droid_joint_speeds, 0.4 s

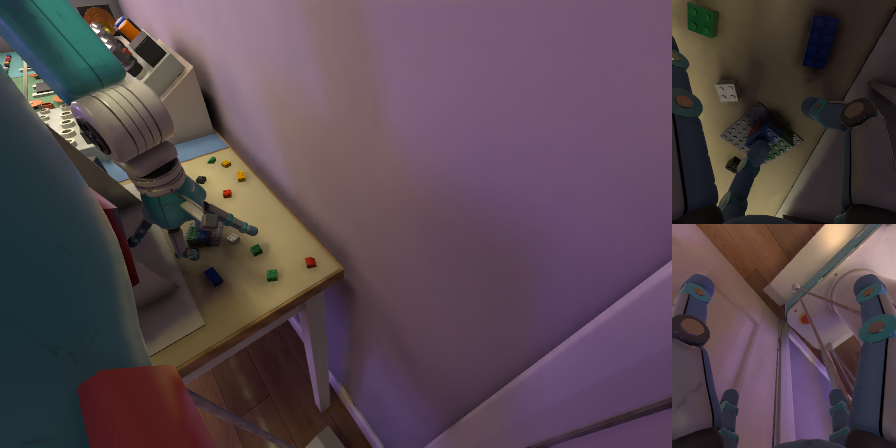R joints 12 39 -86 97 -164 60 172, 121 -222 671, -1 0 -100, 0 100 0, 126, tips 0 -73 123, 72 0 123, 0 72 123, -72 0 123. L joints 33 86 -100 124 29 -43 132, 180 447 834, 5 7 -100, -57 -82 -9, 41, tips 0 28 123, 92 0 112, 0 -26 121, -95 0 109. Torso joints 591. Base. Head 47 45. Camera 130 59 1188, 48 52 -71, 73 -68 0

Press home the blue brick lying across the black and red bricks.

[0.00, 0.00, 0.00, 0.02, 0.00, 0.02, 0.00, 0.00, 0.000, 0.000, 0.000, 0.000, 0.000, 0.000, 0.000, 0.000, 0.000, 0.000, 0.000, 0.000, -0.02, -0.05, -0.01, -0.10, -0.01, 0.05, 0.00, 0.66, 0.000, 0.000, 0.000, 0.000, 0.000, 0.000, 0.000, 0.000, 0.004, 0.000, 0.000, 0.000, -0.004, 0.000, 0.000, 0.000, 0.00, 0.00]
